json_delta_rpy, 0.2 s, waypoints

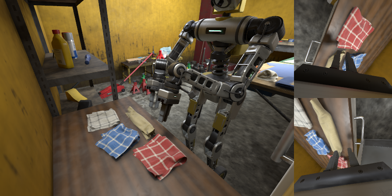R 508 4 905, 41 28 -87, -90 -2 -43, 30. L 550 136 917, 39 11 -91, 88 25 41, 17. Base. Camera 854 518 1269, -45 -76 -46, -85 52 -2

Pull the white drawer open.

{"right": {"position": {"x": -23.1, "y": -3.6, "z": -10.8}, "rotation": {"roll": -3.0, "pitch": -0.6, "yaw": -3.7}}, "left": {"position": {"x": 0.0, "y": 0.1, "z": 0.0}}, "base": {"forward": 0.3, "left": 0.0, "turn_left": 0.0}}
